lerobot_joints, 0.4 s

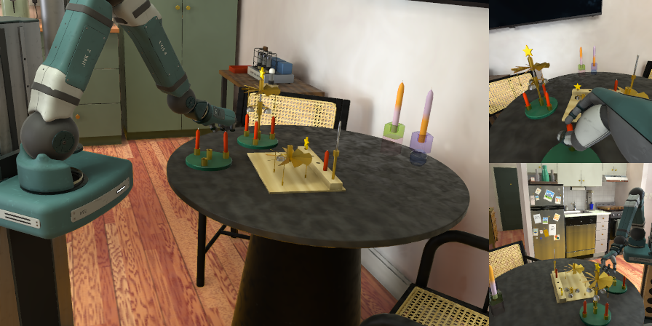R joints -70 20 129 -27 58, 219 539 857, -30 66 -69, 89 45 4, 8, tips 16 29 124, 17 60 124, 6 43 74. Torso joints 478. Base. Camera 781 -767 1296, -32 88 -36, 93 36 5
{"j1.pos": -69.8, "j2.pos": 19.6, "j3.pos": 128.9, "j4.pos": -26.6, "j5.pos": 58.4, "grip.pos": 8, "thumb_x.pos": 15.5, "thumb_y.pos": 29.0, "thumb_z.pos": 124.5, "index_x.pos": 16.6, "index_y.pos": 60.5, "index_z.pos": 124.2, "middle_x.pos": 5.9, "middle_y.pos": 43.4, "middle_z.pos": 74.0, "t1.pos": 478.3, "forward.pos": 0.0, "left.pos": 0.0, "turn_left.pos": 0.0}

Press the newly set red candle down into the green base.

{"j1.pos": -69.9, "j2.pos": 22.7, "j3.pos": 128.7, "j4.pos": -28.5, "j5.pos": 58.6, "grip.pos": 12, "thumb_x.pos": 15.8, "thumb_y.pos": 28.6, "thumb_z.pos": 124.6, "index_x.pos": 13.5, "index_y.pos": 67.9, "index_z.pos": 126.3, "middle_x.pos": 5.9, "middle_y.pos": 43.7, "middle_z.pos": 74.4, "t1.pos": 477.6, "forward.pos": 0.3, "left.pos": 0.0, "turn_left.pos": 0.0}
